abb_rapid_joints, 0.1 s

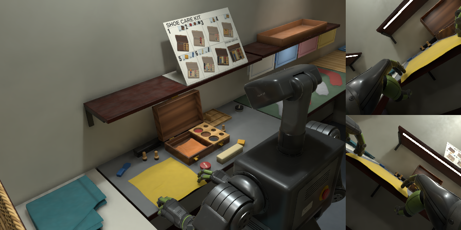R joints -6 28 -48 120 -62 -42 77, 405 -59 -8, 71 17 -68, 67 14 73, 62, tips 15 11 125, 23 81 125, 6 95 125, -10 40 66, -21 39 60. L joints 6 44 -62 126 -57 -70 90, 404 155 -5, 69 3 -72, -72 -4 -69, 51, tips 15 -15 124, 23 -82 125, 6 -82 125, -10 -40 66, -21 -39 59. Torso joints 375. Base. Camera -331 658 913, 69 -54 -48, -64 -77 -6
T_ROB_R: MoveAbsJ [-6.2,28.0,-47.8,120.0,-62.3,-41.8,77.0], vmax, fine, tool0;
T_ROB_R: g_MoveTo 61.6;
T_ROB_R: Set_thumb [15.4,11.2,124.8];
T_ROB_R: Set_index [23.4,80.9,125.5];
T_ROB_R: Set_middle [6.1,94.8,125.3];
T_ROB_R: Set_ring [-9.7,40.4,66.4];
T_ROB_R: Set_little [-21.4,39.5,60.0];
T_ROB_L: MoveAbsJ [5.5,43.9,-61.9,125.5,-56.7,-69.6,89.7], vmax, fine, tool0;
T_ROB_L: g_MoveTo 51.3;
T_ROB_L: Set_thumb [14.9,-15.3,124.5];
T_ROB_L: Set_index [23.3,-81.5,125.3];
T_ROB_L: Set_middle [6.2,-81.7,125.3];
T_ROB_L: Set_ring [-10.0,-40.4,65.8];
T_ROB_L: Set_little [-21.1,-39.3,59.5];
Set_torso [374.9];
Set_base [0.0,0.0,0.0];

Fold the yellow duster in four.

T_ROB_R: MoveAbsJ [-4.6,27.1,-47.7,119.9,-59.6,-42.9,74.8], vmax, fine, tool0;
T_ROB_R: g_MoveTo 54.5;
T_ROB_R: Set_thumb [15.4,14.7,124.8];
T_ROB_R: Set_index [23.4,79.3,125.5];
T_ROB_R: Set_middle [6.1,90.3,125.3];
T_ROB_R: Set_ring [-9.7,40.4,65.4];
T_ROB_R: Set_little [-21.4,39.5,59.0];
T_ROB_L: MoveAbsJ [7.4,44.1,-61.9,124.8,-55.1,-69.3,89.8], vmax, fine, tool0;
T_ROB_L: g_MoveTo 52.4;
T_ROB_L: Set_thumb [14.8,-13.1,124.4];
T_ROB_L: Set_index [23.3,-81.2,125.4];
T_ROB_L: Set_middle [6.2,-80.8,125.5];
T_ROB_L: Set_ring [-10.1,-40.5,66.3];
T_ROB_L: Set_little [-20.6,-39.4,59.5];
Set_base [0.1,0.1,0.0];
